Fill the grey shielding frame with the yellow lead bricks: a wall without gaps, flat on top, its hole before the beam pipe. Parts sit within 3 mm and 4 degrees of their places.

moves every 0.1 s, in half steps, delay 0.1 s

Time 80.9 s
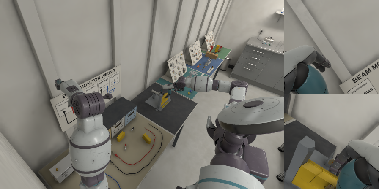C539 R579748552499600500419499559019t521538653i529577654m506577654e702666491 L428624385461585535563552443119t521514652i530370654m506370654e478690296

hold
R500496500i500501500m500501500
Rt500500499m500501500
Rt500498500i500503500m500503500
Rt500494500i500507500m500506500
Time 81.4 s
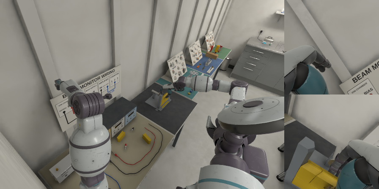C539 R579748552499600500419499559024t521535653i529579655m506579655e702666491 L428624385461585535563552443119t521514652i530370654m506370654e478690296

Rt500491500i500510500m500509500
Rt500490500i500511500m500511500
Rt500491500i500509500m500510500
hold
hold
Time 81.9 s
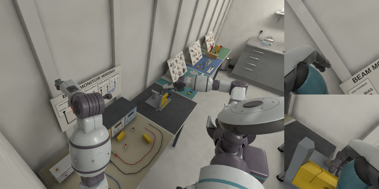C539 R579748552499600500419499559048t521523653i529592655m506592655e702666491 L428624385461585535563552443119t521514652i530370654m506370654e478690296

hold
hold
hold
R503478500
R503458500
R504452495500498500500
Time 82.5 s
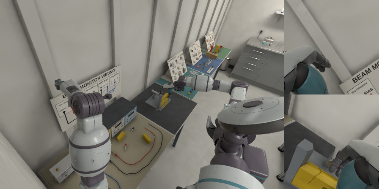C539 R579746552499600500419499559052t521521653i530594655m506594655e703666491 L428624385461585535563552443119t521514652i530370654m506370654e478690296

R506456485
R522470461500496500500e533520473
R536484437500494500500e550526457
R542492411500492500500e561524446
R537494395498488499500e559520445
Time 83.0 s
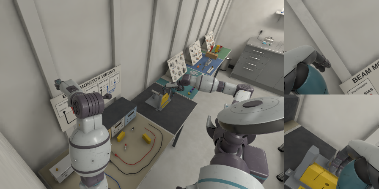C539 R585736542499600501417498556052t521521653i529594655m506594655e711669484 L428625385461585535563552443119t521514652i530370654m506370654e478690296

R506498389498480499500e534514465
R471504393498474499500e508500493
R443508399498470499500e484492518
R428510403497468500500e466484535
R425508403497468500500e455482543
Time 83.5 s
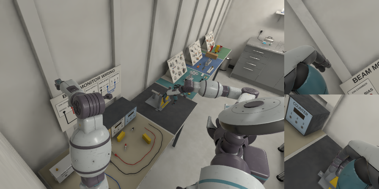C539 R583736515499600501408499539052t521521653i529594655m506594655e718672478 L428624385461585535563553443119t521514652i530370654m506370654e478690296

R427508402498470499500e444476550
R427506402497470500500e440474552
R428506400497468500500e429474554
R428506403500468500500
R427510404500468500500
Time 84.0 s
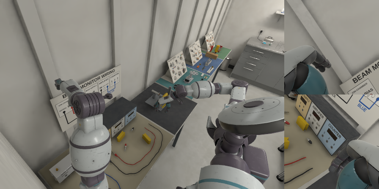C539 R561738486500600500400500508052t521521653i529594655m506594655e702665491 L428624385461585535563552443119t521514652i530370654m506370654e478690296

R425506403497468500500
R427506402497470500500
R428506403499470502500
R428506403499468502500e371458540
R428508403499468502500e362456533
